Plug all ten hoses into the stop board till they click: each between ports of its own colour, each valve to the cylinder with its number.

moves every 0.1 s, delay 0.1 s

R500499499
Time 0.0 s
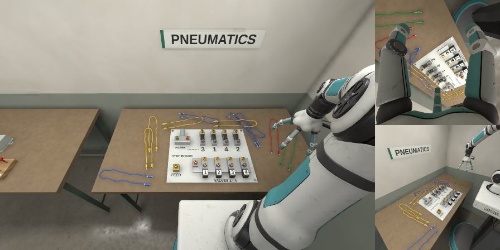C550 R623640353500600500400500500158t500410647i585472647m553573647r447573647l415472647e567531282

R501501500500501500500t500504500i496501500m498497500r502497500l504501500
R502504502500502500500t500507500i493502500m496494500r504494500l507502500
R504508505500504500500t500510500i491503500m494492500r506492500l509503500
R506512507500506500500t500510500i490503500m494492500r506492500l510503500
R507515509500508500500t500509500i490503500m494491500r506491500l510503500
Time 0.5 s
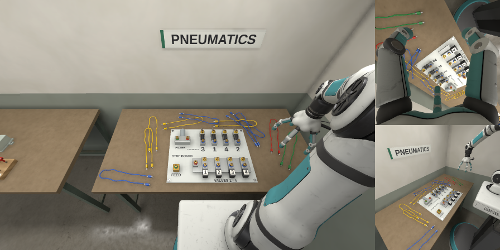C550 R624643355500600500400500505146t500419647i577475647m548566647r452566647l423475647e568532284

R507516509499509500500t500506500i490504500m494491500r506491500l510504500
R507515509499510500500t500505500i490504500m494491500r506491500l510504500
R507515509500511500500t500505500i490504500m493491500r507491500l510504500
R507515509500512500500t500507500i490503500m493491500r507491500l510503500
R507516509499513500500t500508500i489503500m493491500r507491500l511503500
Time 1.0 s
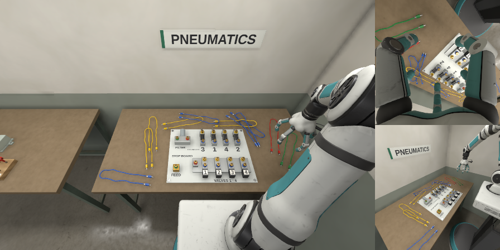C550 R628652360499600498403500524118t500429647i562480647m538553647r462553647l438480647e574536292

R508516510499513499500t500508500i489503500m493491500r507491500l511503500
R507515509500513499500t500508500i489503500m493491500r507491500l511503500
R507515509500514500500t500509500i489504500m493491500r507491500l511504500
R507515509499515500500t500509500i489504500m493490500r507490500l511504500
R507515509499515499500t500509500i489504500m493490500r507490500l511504500
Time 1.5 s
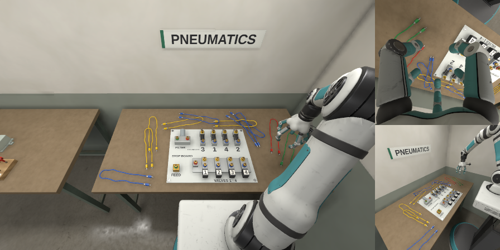C550 R633661366499600497413501549088t500442647i547485647m528540647r472540647l453485647e580542300

R507515508499514499500t500509500i488504500m493490500r507490500l512504500
R507514508499514499500t500510500i488504500m493490500r507490500l512504500
R506514508499515499500t500511500i488504500m493490500r507490500l512504500
R506514509500515500500t500512499i488504499m493490499r507490499l511504499
R506514509500515500500t500512499i494502499m496495499r504495499l506502499
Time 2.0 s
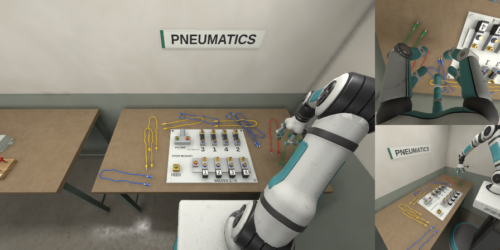C550 R636670372499600494430503571054t500457647i530490647m518525647r482525647l470490647e585549308

R507514508499515499500t500511500i495502500m497496500r503496500l505502500
R506514508499514499500t500511500l503501500
R506514508499514499500t500504498i493502497m496494497r504494497l507502497
R506514508499515499500t500517491i475508485m484478485r516478485l525508485
R506514508499515499500t500502500i500499500m501500500r499500500l500499500
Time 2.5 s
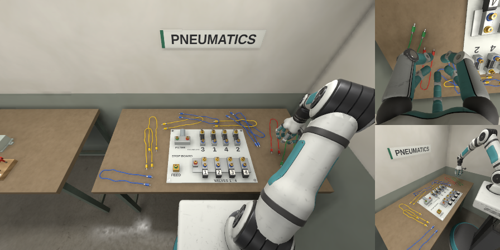C550 R640679377498600493453506588032t500472645i521493645m513518645r487518645l479493645e590557314

R507514509499514499500i506498503m504505503r496505503l494498503
R507515509499514499500t500495505
R507515509499515498500t500505498i492503496m495493496r505493496l508503496
R507515509499514498500t500518490i475508484m484479484r516479484l525508484
R506515509499514499500t500500501i503499501m502503501r498503501l497499501
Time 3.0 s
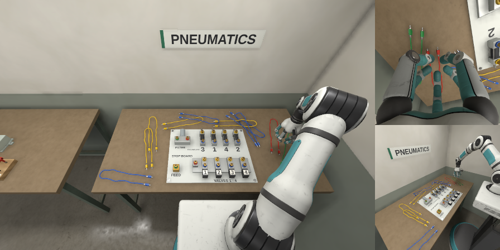C550 R644687382498600491480509598022t500478645i516495644m510514644r490514644l483495643e594567320

R506515509500514499500
R507515509500513499500
R507515509499512499500r496506503
R507515509499511498500
R507515509499511498500l499500501
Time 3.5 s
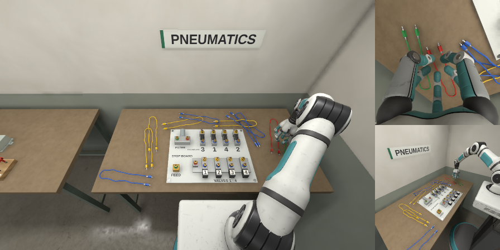C550 R648697388497599489505511599032t500476647i522493646m514519646r486519646l478492646e598579325

R507515509499510499500
R506515509500509499500
R506514508500508499500
R504511506500506499500
R503507504500503499500
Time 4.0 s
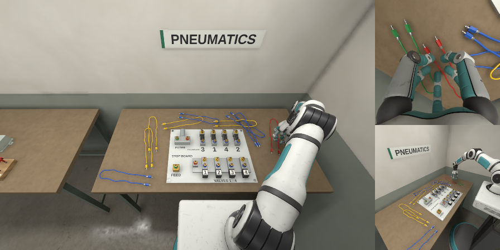C550 R652705393497599488523513597033t500476647i523492646m515520646r486520646l477492647e601592329

R501503502
R500500500500501500500
hold
hold
hold
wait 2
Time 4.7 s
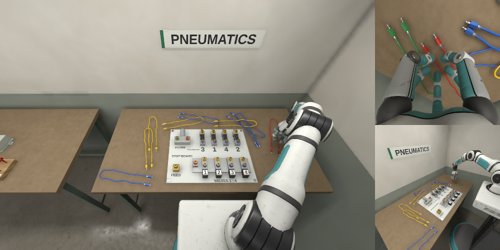C550 R653707394497599488525513596033t500476647i523492646m515520646r486520646l477492647e601596330

R498498498
hold
hold
R498499499
R495505495
R492511491501501500500
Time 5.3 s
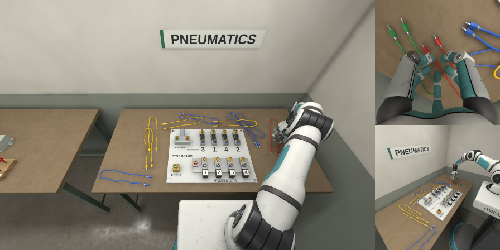C550 R653707394497599488525513596033t500476647i523492646m515520646r486520646l477492647e601595330

R488518488501502500500
R486522487500502500500
R487526488500502500500
R490526490
R494520494
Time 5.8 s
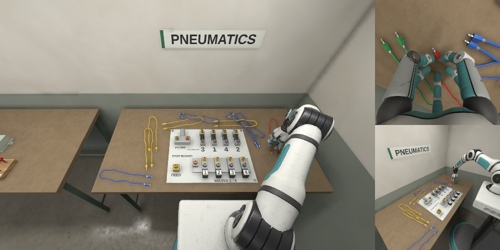C550 R647718388496599488528512595033t500476647i523492646m515520646r486520646l477492647e601594330

R498513497
R499509498
R499506499
R499503500
hold
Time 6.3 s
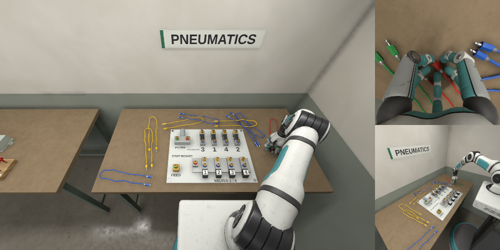C550 R646726387496599488528512595033t500476647i523492646m515520646r486520646l477492647e601598331

R499501499
Rt500503500i500500501m499500501r501500501l502501500
Rt500506500i496501501m498497501r503497501l505502500
hold
Rt500506499i495502500m497496500r503496500l505502500
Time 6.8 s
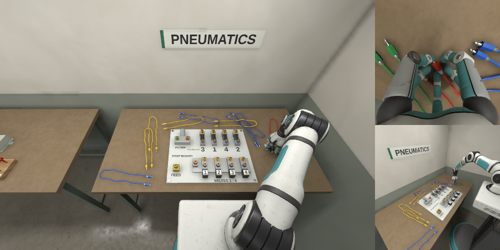C550 R646726387497599489528512595030t500477647i523492647m514519647r486518647l478493647e601599331

R499502498500500500500t500507500i494502500m496496500r500500499l505502500
Ri494502500m498498500l505501500
Rt500501499i494502500m499500500l506501500
Ri494502499l506502499
Ri494502499l501500499
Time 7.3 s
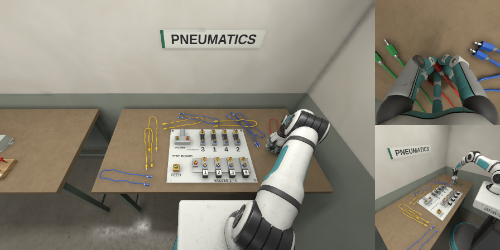C550 R646726387497599489529512595024t500483648i515495647m512516647r486518647l485495647e601599331

Ri494502499
Rt500503499i496501498m497497499r502498499l505502498
Rt500507497i492503495m495493496r505494497l511503495
Rt500510495i488504491m492489493r508490494l515505492
hold
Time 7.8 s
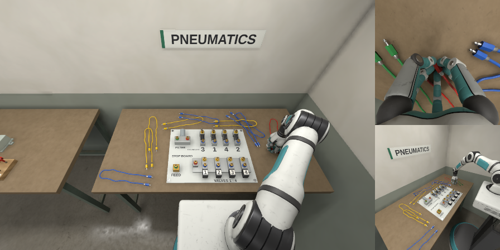C550 R646726387497599489528512595023t500483646i511496647m511515647r487517646l486496647e601599331

R499500499m492492494l514503492
R499498500i489502494m492494495r507493495l514502493
R499495500t500506497i488502493
R500492499
R500490499
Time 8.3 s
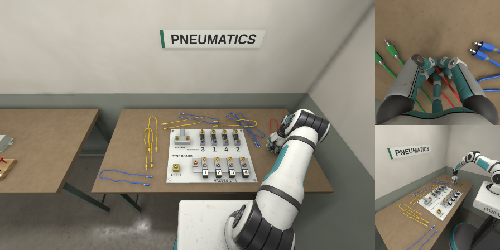C550 R645725387496599488528512595018t500486645i511497646m511512645r487515645l487497647e601598331

R499491499m492494495r508493495l514501492
R499492499
Rl515501492
Ri489501494m491495495r508494495
hold
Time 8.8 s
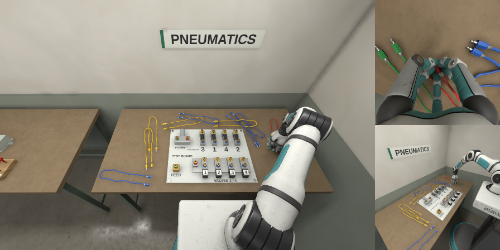C550 R646722387497599489528512595018t500486645i511497646m511512645r487515645l487497647e601595330

hold
R499497499t500512493i479504486m486487489r514486489l524504484
R499495499t500520486i469507474m479478478r521477478l534508472
R499494499t500523484i465508470m477475474r523474475l537509467
R499494499r522476475l537508467
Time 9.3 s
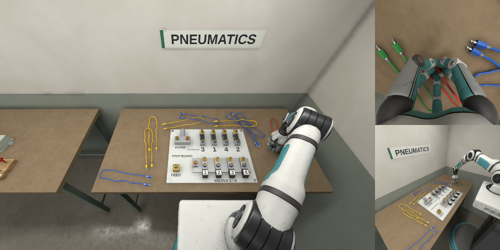C550 R646721387497599489528512595010t500491642i508498644m510510644r489511643l491497645e601595330

R500492499i468510471m479475474r520478477l532511471
R500489499t500515489i470509475m481478478r519481481l530510475
R499485499t500509494i476506483m485483485r515488488l524508483
R499483499r516488488l524507482
R499485499i476505482
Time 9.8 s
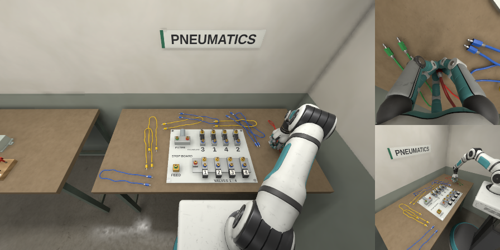C550 R646715387497599489528512595009t500493642i509498645m510510644r488510643l490497645e600591329

R499488499m484483484l525507481
hold
Rr516488487
R499499499
hold
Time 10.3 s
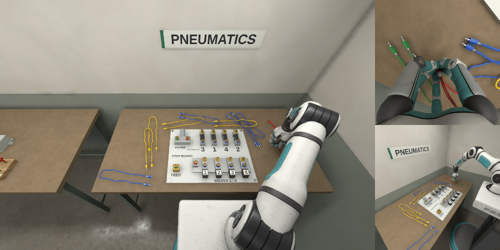C550 R646712387497599489528512595009t500493641i509498645m510510645r488510643l490497645e599588328

Ri475505481r517488487
hold
R498498499t500512492i471507477m482479480r519485484l529508477
R491496497t500516488i466509469m478475473r522480478l534509469
R481493495t500517487i465509468m478474472r523479477l535509468
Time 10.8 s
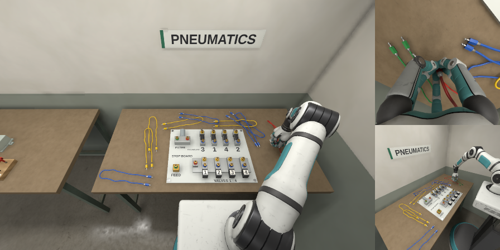C550 R645711387496599489528512595008t500493641i509498645m510510644r488510643l491497645e599587328

R468487492i465509467m477474471r523479476
R456484489i465508467
R450482488501502499500
R449482488501503498500r523480477
R449482488502505497500t500519484i462509461m475471465r525477471l538510462
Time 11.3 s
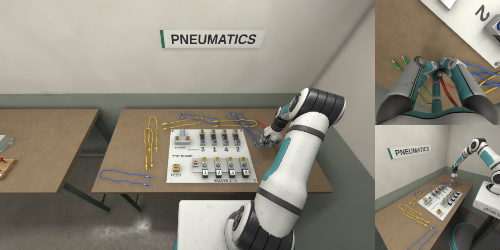C550 R624704382498599490530510595007t500494641i509498645m510510644r489510643l491497645e590572326

R449482488503508496500t500516488i465508467m477474471r523480477l535508468
R450482487504510495500
R449483487505511495500
R448486488506512495500
R448490488506513494500t500517486i463508464m476472468r525479474l536509465
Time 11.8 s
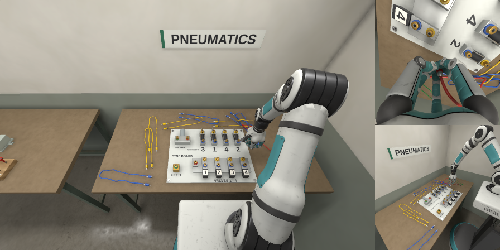C550 R596695376506600497547500588007t500494640i509498645m510510644r489510643l491497645e573553320

R448494488507513494500t500515488i465508467m477474471r524481477l535508468
R449497488507513495500
R452499488507513496500
R455499489507512496500
R456499489507511496500
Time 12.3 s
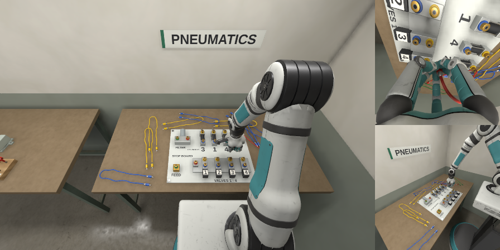C550 R568693370518598507565483574007t500494640i509498645m510510644r489510643l491497645e555544314

R456500489507511496500
R454500489507511497500l535507468
R451499488507511497500
R449499488507511497500
R449501487507509498500
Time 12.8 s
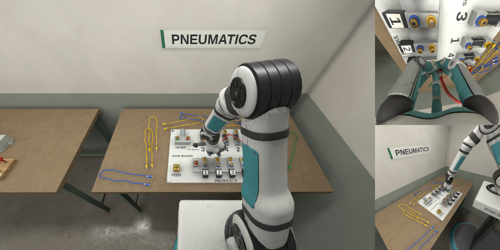C550 R542693364528595515576468556007t500494640i509498645m510510644r489510643l491497645e539543310

R451504488505507499500i465507466r524482477
R454508489503505500500
R464513491m477474470
R475516493i465507467r525482478
R485514496500500500500
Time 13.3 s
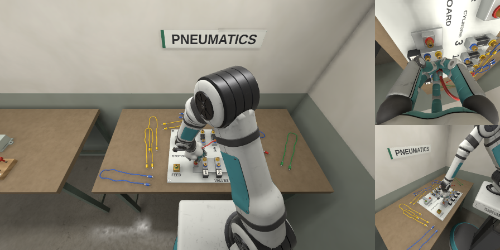C550 R518698359531593519580463547007t500495640i509498644m510510644r489510643l491497645e522547309

R493510497
R498504498
R500500499
Rl535506468
Ri464507466
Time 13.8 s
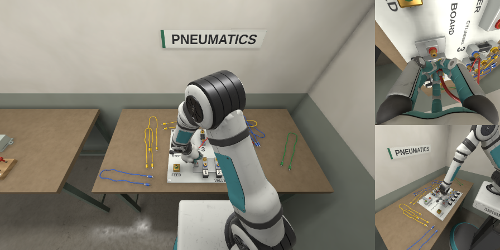C550 R514702358531593519580463547007t500495640i509498645m510510644r489510643l491497645e518550311

hold
Rr525483478
hold
hold
hold
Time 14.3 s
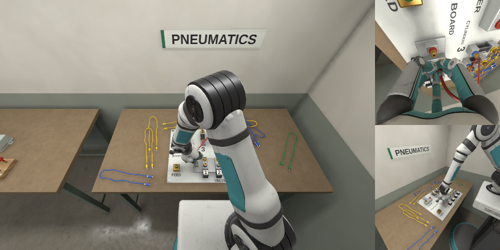C550 R514702358531593519580463547007t500495640i509498645m511510644r489510643l491497645e518550311

hold
R503499499m476474470
hold
Rl535505468
hold
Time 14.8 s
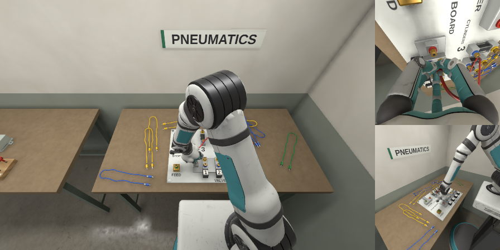C550 R515702358531593519580463547007t500495640i509498645m511510644r490510643l491497645e518550312

hold
hold
R501500499r524483479
R501503499500500501500
R501506498499500502500
R501508498499500502500m475475470
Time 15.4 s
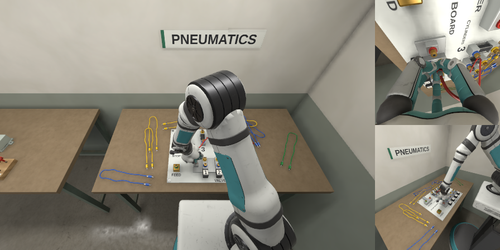C550 R515703358531593519581464547007t500495640i509498645m511510644r490510643l491497645e518551312

R500508498
R500506499
R501505499
R501504499l535504469
R501504499l535504468
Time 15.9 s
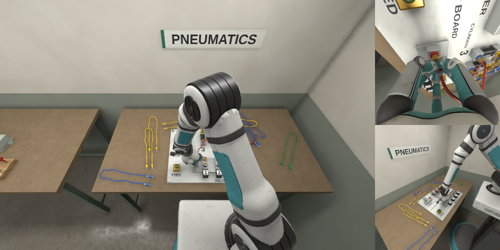C550 R515707358529594518581466547007t500495640i509498645m511510644r490510643l491497645e517553315

R501503499
R502503499t500517487i462508462m474473467r525481477l537504466
Rt500519484i459509456m472470461r527478472l540506460
Rt500522480i457511449m471468454r528474466l543507453
Rt500523478i456511446m470467451r529473463l544507450
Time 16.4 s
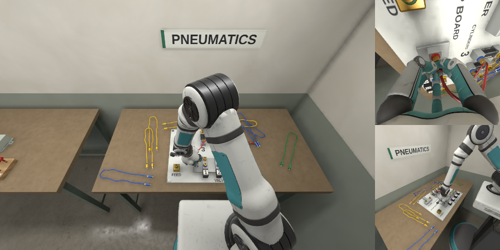C550 R515708358529594518581466547007t500495640i509498645m510510644r490510643l491497644e516554316

Rt500523479
R502503500r529474464
R502506500
R502509500
R502510500
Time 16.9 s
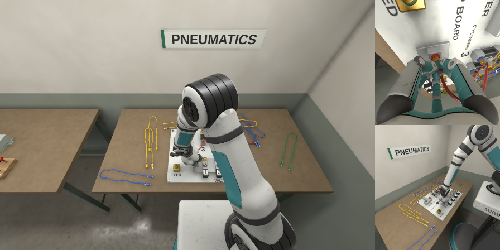C550 R514709358529594518581466547006t500495639i508498644m510510644r490510643l492497644e516555316

R502510500i458513450m472466454r526469459l542513451
R503512501
R504514501
R504515501
R504516502
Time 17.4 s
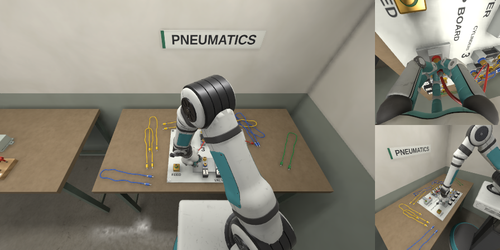C550 R514710359530594519581465547006t500496639i509499644m510510644r489510642l491498644e515556318

R504516502
hold
hold
R503509501
R502504500
R501501500
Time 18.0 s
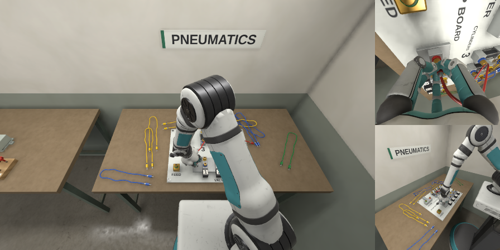C550 R514710358530594518581465547006t500496638i508500644m510510644r489510642l491499644e515556317

R501500500
R501500500
hold
hold
R501500500500500502500
R501500500499500503500
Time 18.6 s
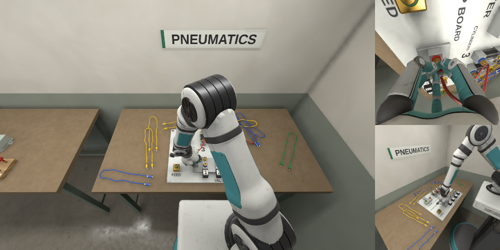C550 R514710358529594518581466547006t500496639i508499644m510510644r489510642l491499644e515555316

R502500500499500503500
R502500500500500503500
R502504500
R502507500
R502510500
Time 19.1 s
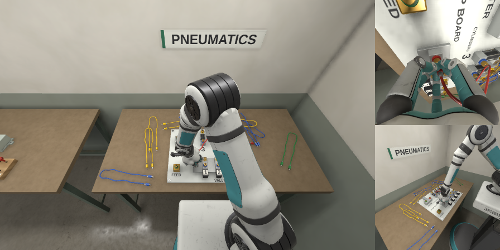C550 R514710358525595517583470547006t500496639i508499644m510510644r489510642l491499644e517555317

R503513501
R503515501
R503516501
R503517502
R503518502
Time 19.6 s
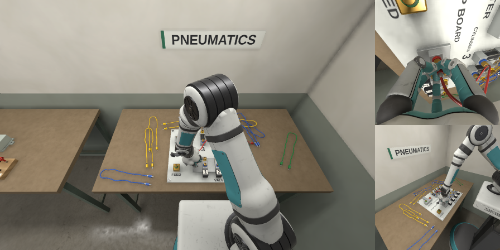C550 R514711359525595518583469547006t500496638i508500644m510511644r489510642l491499643e516556318

R504518502
hold
hold
hold
R502510501
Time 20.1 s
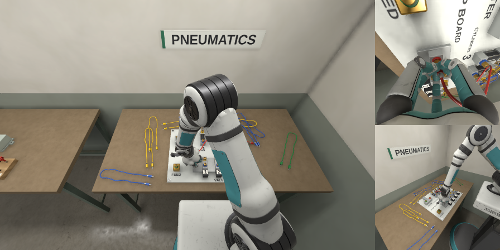C550 R514711359525595518583469547006t500497638i508500643m510511644r489510642l491499643e516556319

R501504500
R501501500
R501500499
R501500499
hold
hold
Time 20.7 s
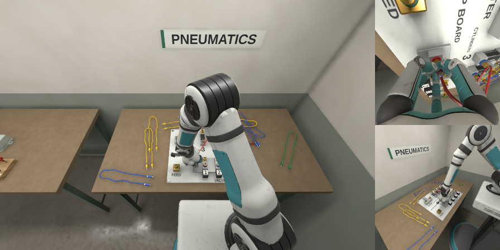C550 R514711358525595517583470547006t500496638i508500644m510510644r489509642l491498644e517555317

R501503500500500498500
R501507500501500497500
R502510501
R502513501
R502516501
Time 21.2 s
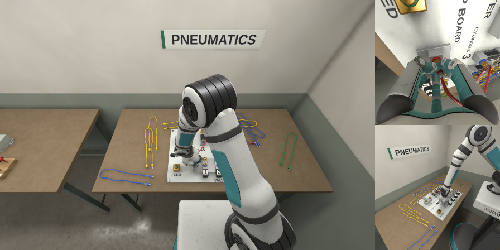C550 R514711359527595518582468547006t500497638i508500643m510511644r489510642l491499644e516556318

R503518502
R503519502
R503520502
hold
Rt500520482i458510452r527468460l542510453
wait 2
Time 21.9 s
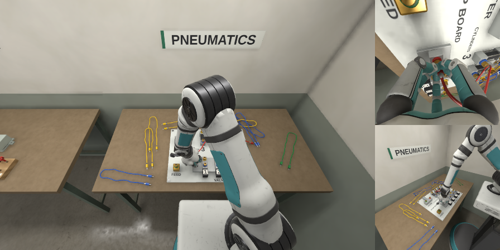C550 R514711359527595518582467547006t500498638i508501643m510511644r489510642l491500643e515557319

R503512501
R502505500
R501501499
R500499499
hold
hold
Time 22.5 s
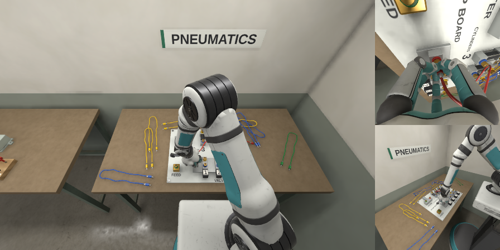C550 R514710357527595518582468547006t500497638i508500644m510511644r488510643l491499644e516555316

hold
hold
R501503500499500500500
R502507501498500499500
R502510501
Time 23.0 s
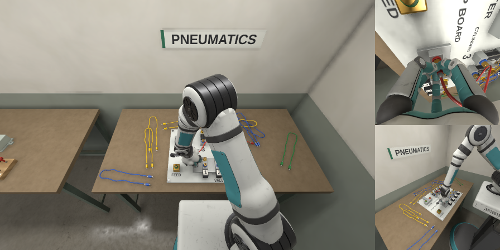C550 R514711358527595516582468548006t500497638i508500644m510511644r488510643l491499644e516556317

R502513501
R503515501
R503517501
R503519501
R503520502
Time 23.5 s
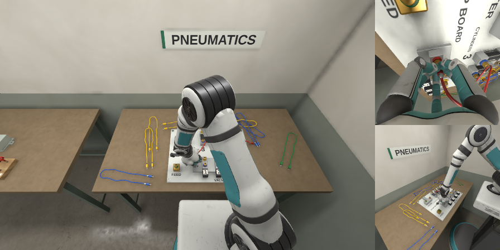C550 R514711359528595517582467547006t500498638i508501643m510512644r488510643l491499643e515557319

hold
hold
hold
R503511501
R502503500
R501499500
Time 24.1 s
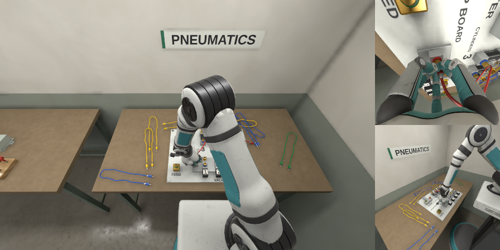C550 R514711359528595516582467547006t500498638i508501643m510512644r488510643l491499643e515557319

R500497499l542511452
R500497499
Rt500521481
hold
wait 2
R500498499t500517485i461510460m475468462r525472467l539510460
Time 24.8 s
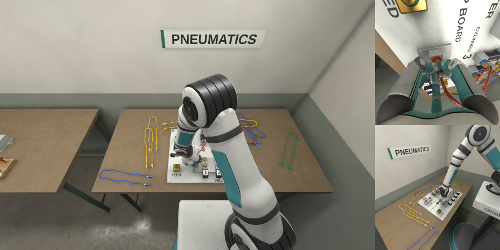C550 R514711357528595516582468548006t500497638i508500644m510511645r488510643l491499644e516556317

R501499500t500512491i470507475m481476477r519479480l530508475
Rt500504497i489503493m493491493r507492494l511503493
Rt500500499i499500500m499500500r500499500l501500500
Rt500500499i500500499m500500499r500500499l500500499
Rt500500499i500500499m500500499r500500499l500500499
R501500499t500499500i500500499r501500499
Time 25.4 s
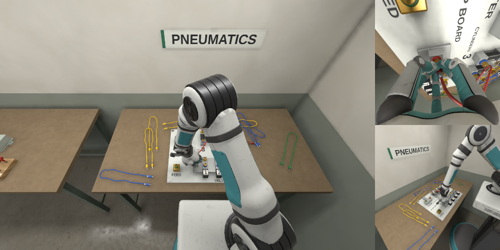C550 R514710358528595516582468548011t500495639i511500645m512513646r486512644l489498645e516556317

Rt500498500i501500499m501501499r500501499l499500499
Rt500492503i506497500m502504500r498506500l494497500
Rt500488506i509495501m502504501r497510502l491496501
Rt500487506i509495501r498508502
Rt500490504i507496501m501502501r500505502l494497501
